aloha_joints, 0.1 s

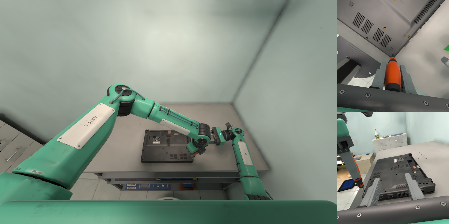R joints 10 18 6 78 -81 99 -90, 525 -228 118, -1 99 -12, 100 1 0, 50. L joints 85 -8 -115 91 83 -66 -50, 417 -155 120, 0 0 -100, 47 -88 0, 26. Torso joints 769. Base. Head 0 46. Camera 135 -2 761, 69 0 -72, 0 -100 0
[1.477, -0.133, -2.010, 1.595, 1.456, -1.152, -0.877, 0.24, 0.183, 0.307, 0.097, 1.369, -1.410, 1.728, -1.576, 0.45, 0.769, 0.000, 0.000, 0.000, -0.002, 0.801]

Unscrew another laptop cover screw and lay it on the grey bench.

[1.445, -0.123, -1.998, 1.587, 1.429, -1.169, -0.344, 0.00, 0.184, 0.306, 0.096, 1.364, -1.411, 1.728, -1.579, 0.45, 0.770, 0.000, 0.000, 0.000, -0.001, 0.801]
